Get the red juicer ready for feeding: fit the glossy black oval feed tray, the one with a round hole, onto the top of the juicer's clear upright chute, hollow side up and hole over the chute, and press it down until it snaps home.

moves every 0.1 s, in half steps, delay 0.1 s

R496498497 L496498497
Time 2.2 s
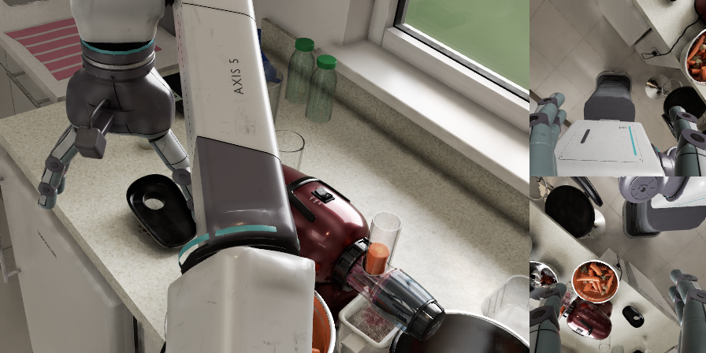C538 R475611378500600500401500513126t500425646i512574647m488574647e502592296 L406618406500600500599500488126t500575645i512426647m488426647e323603412

R496510511502498500500e517506518
R493528535504494503500e535512539
R493548560508490510500e544520547
R491560576515488519500e549530542
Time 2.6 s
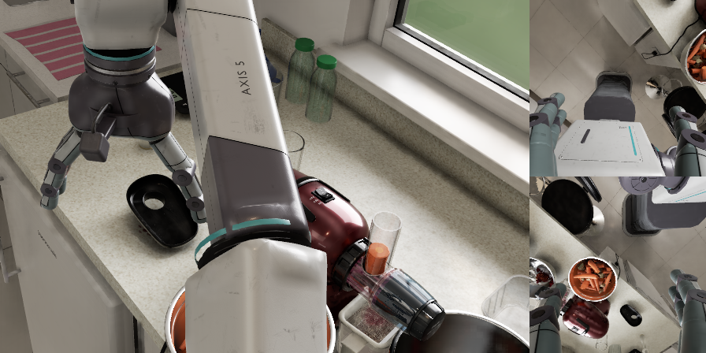C538 R474615383498600502400498510126t500425646i512574647m488574647e505593300 L406618405500600500599500488126t500575645i512426647m488426647e323603412

R492568582525486527500
R492574586538482538500
R493576588547480544500
R493578590552480547500
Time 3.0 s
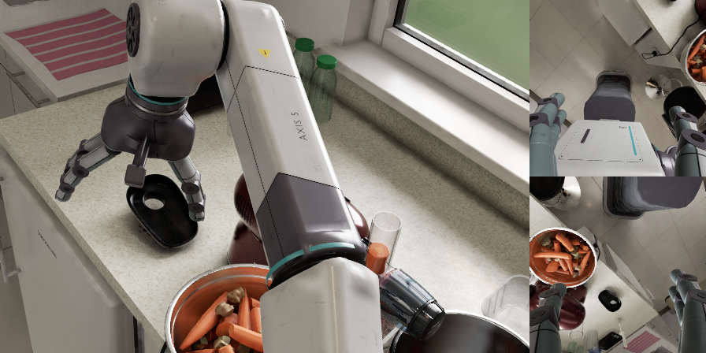C538 R472630401475595520403476496126t500425646i512574647m488574647e518604307 L406618406500600500599500488126t500575645i512426647m488426647e323603412

R492568582548482538500e573652534
R489554569538486526500e547622533
R489546559531490518500e529598530
R487544559530490514500e519574520
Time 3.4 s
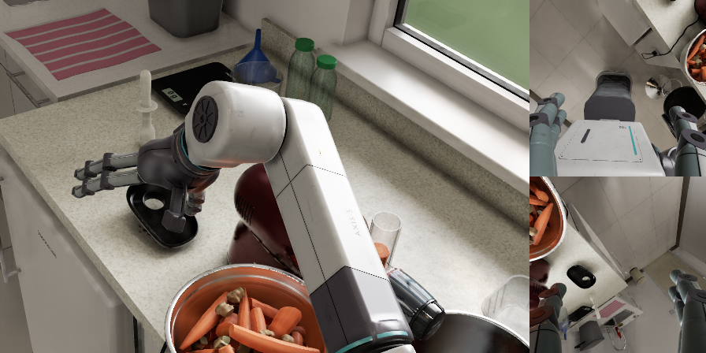C538 R471644418450576542413458474126t500425646i512574647m488574647e533633313 L407618406500600500599500488126t500575645i512426647m488426647e323603412

R486556573529488508500
R489568588528486501500
R491568590520486494500e508598595
R490558584511490484500e497602611
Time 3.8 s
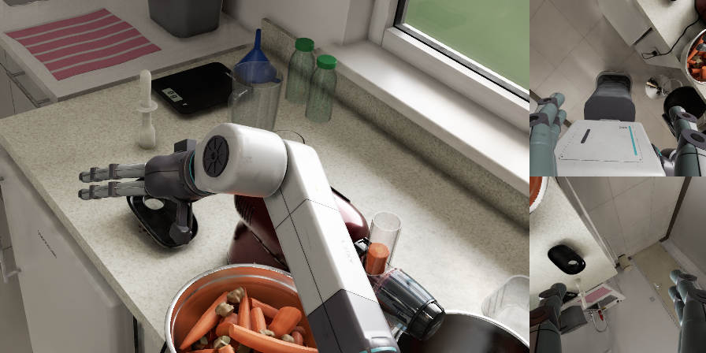C538 R469656435443565551418460458126t500425646i512574647m488574647e537648322 L406618405500600500599500488126t500575645i512426647m488426647e323603412

R486556585503490474500e481592631
R484560593497488463500
R483562597490488455500
R485564601483488450500
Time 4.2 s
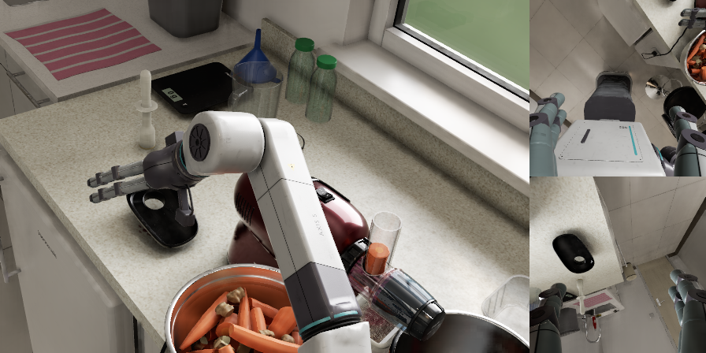C538 R467669454452575546417477450126t500425646i512574647m488574647e533667349 L406618406500600500599500488126t500575645i512426647m488426647e323602412

R486566605481488450500
R488566606481488451500
R493568600483490460500
R496568597490492469500
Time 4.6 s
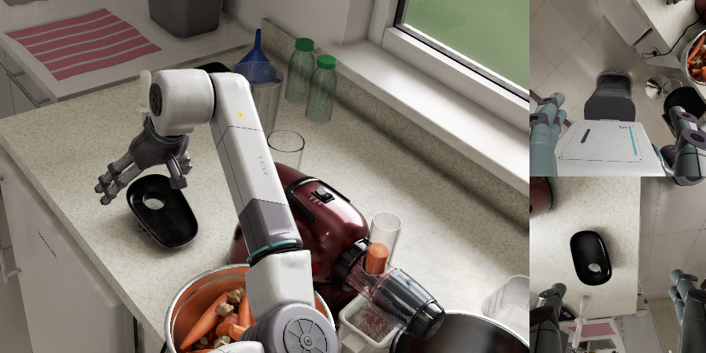C538 R465684476477592531418499443126t500425646i512574647m488574647e519668378 L406618406500600500599500488126t500575645i512426647m488426647e323602412

R502568586496494481500
R504566576
R506558562502502498500
R507548548
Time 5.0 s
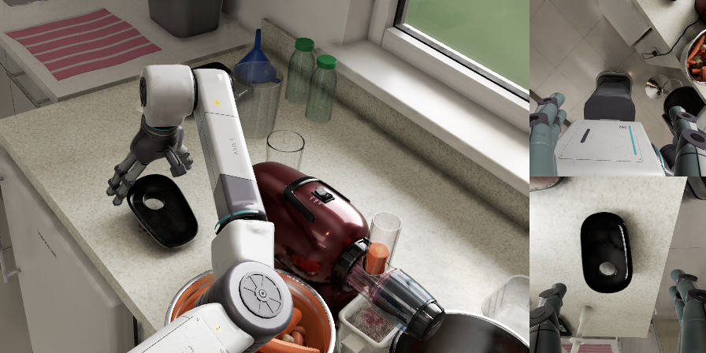C538 R465699494486595526421505439126t500425646i512574647m488574647e506667392 L406618406500600500599500488126t500575645i512426647m488426647e323602412

R506534530
R502516513
hold
hold
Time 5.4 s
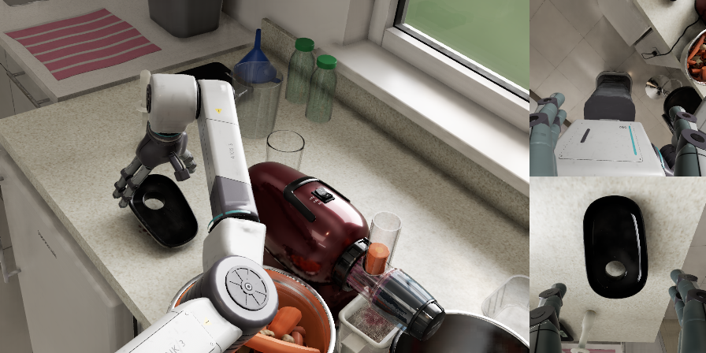C538 R466705500486595527420505440126t500425646i512574647m488574647e501669396 L406618406500600500599500488126t500575645i512426647m488426647e323602412

hold
hold
R498494498
R496492497
hold
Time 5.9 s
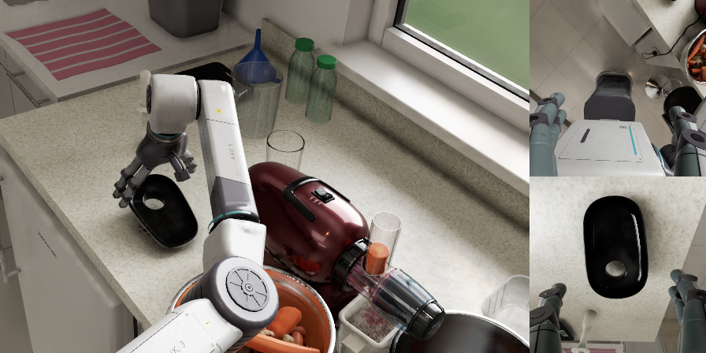C538 R466705500486595527420506440126t500425646i512574647m488574647e501669395 L406618406500600500599500488126t500575645i512426647m488426647e323602412

hold
R499496496
hold
R498506500
